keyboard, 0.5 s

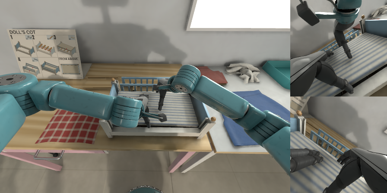R 71 424 371, -20 98 -4, -2 4 100, 96, tips 24 -31 114, 21 86 125, 4 86 126. L 7 426 265, 21 98 0, 2 -1 -100, 96, tips 21 -2 126, 26 -140 101, 4 -153 102. Base. Head 0 49. Camera 1298, 0 75 66, 100 0 0

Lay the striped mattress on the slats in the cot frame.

R> f5 index 0 1 0 middle 1 2 -2 L> f4
